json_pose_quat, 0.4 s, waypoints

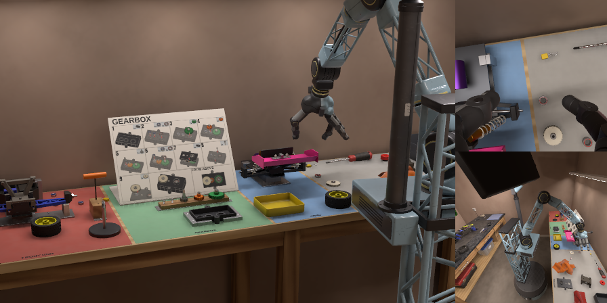R 723 184 1041, 34 5 -94, -3 -100 -6, 87, tips 0 -56 176, 30 125 157, 0 54 178, -30 125 157. Base. Camera -1637 956 1720, 94 -18 -29, -19 -98 0
{"arm": {"position": [0.723, 0.184, 1.041], "rotation": [0.028, -0.985, 0.018, -0.171], "gripper": 0.087, "thumb": [0.000, -0.056, 0.176], "index": [0.030, 0.125, 0.157], "middle": [0.000, 0.054, 0.178], "ring": [-0.030, 0.125, 0.157]}, "base": [0.000, 0.000, 0.000]}

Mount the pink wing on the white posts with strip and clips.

{"arm": {"position": [0.777, 0.123, 0.984], "rotation": [-0.104, -0.975, 0.078, -0.180], "middle": [0.000, 0.055, 0.178], "ring": [-0.030, 0.124, 0.157]}}
